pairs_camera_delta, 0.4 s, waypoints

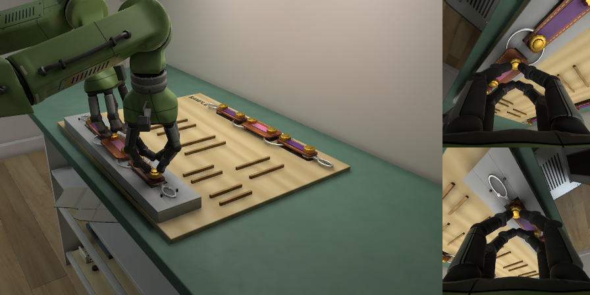R -124 24 796, -2 84 54, -100 0 -4, 9, tips 18 -12 147, 18 13 148, -18 5 145, -18 -6 145. L -224 -43 927, 18 91 38, 21 -41 88, 8, tips 18 9 147, 18 -15 147, -18 -6 145, -18 5 146. Base. Camera 442, 2 -90 -43

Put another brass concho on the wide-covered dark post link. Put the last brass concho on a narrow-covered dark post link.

R: position x=+12 y=+4 z=-4 rotation rx=-1.0 ry=+49.3 rz=+23.5 grip=-9 thumb thumb_x=+0 thumb_y=+14 thumb_z=-6 index index_x=+0 index_y=-21 index_z=-9 middle middle_x=+0 middle_y=-13 middle_z=-6 ring ring_x=+0 ring_y=+14 ring_z=-6 | L: position x=-7 y=+5 z=-9 rotation rx=-0.8 ry=+50.4 rz=+23.9 grip=-8 thumb thumb_x=+0 thumb_y=-14 thumb_z=-6 index index_x=+0 index_y=+19 index_z=-8 middle middle_x=+0 middle_y=+14 middle_z=-7 ring ring_x=+0 ring_y=-15 ring_z=-7 | base forward=+0 left=+0 turn_left=+0.0
